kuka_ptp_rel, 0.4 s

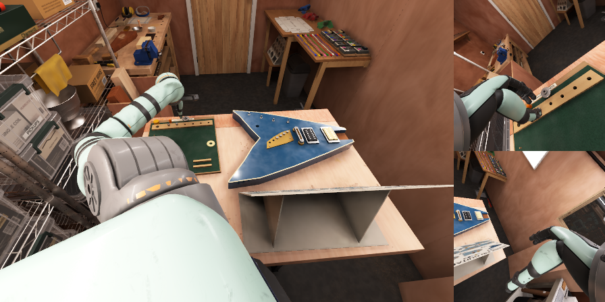R joints 147 41 -86 88 -103 109 -137, 339 38 574, 0 0 -100, 100 0 0, 81, tips 13 -10 103, 18 89 104, 3 90 105. L joints -30 54 39 92 58 -86 78, 183 736 96, 0 -1 -100, -22 -97 1, 19, tips 13 -23 104, 20 -55 105, 6 -55 105. Torso joints 435. Base. Head 60 49. Camera 30 71 605, 33 57 -75, 87 -50 0

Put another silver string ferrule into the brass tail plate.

R: PTP_REL {A1 -0.02, A2 0.08, A3 0.00, A4 0.06, A5 0.00, A6 -0.02, A7 0.00}
L: PTP_REL {A1 -2.06, A2 -1.05, A3 2.31, A4 -7.95, A5 -0.31, A6 10.79, A7 -12.71}
L: GRIP(19.3)
